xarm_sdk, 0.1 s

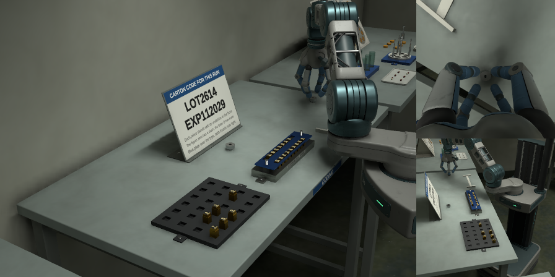R 152 -571 943, 0 0 -100, 71 -70 0, 40, tips 0 -30 157, 29 0 158, 0 29 157, -29 0 157. Base. Camera 706 1186 1604, -9 -90 -42, -99 11 -3
arm.set_servo_cartesian([152.3, -571.2, 942.8, 179.8, 0.0, 45.5])
arm.set_gripper_position(210)
arm.move_thumb(0.0, -29.6, 157.3)
arm.move_index(29.4, 0.0, 157.5)
arm.move_middle(0.0, 29.1, 157.1)
arm.move_ring(-29.3, 0.0, 157.5)
base.move(0.0, 0.0, 0.0)

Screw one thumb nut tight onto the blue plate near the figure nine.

arm.set_servo_cartesian([152.5, -571.8, 926.7, 179.8, 0.1, 45.5])
arm.set_gripper_position(212)
arm.move_thumb(0.0, -29.6, 156.9)
arm.move_index(29.5, 0.0, 157.5)
arm.move_middle(0.0, 29.5, 157.2)
arm.move_ring(-29.9, 0.0, 157.4)
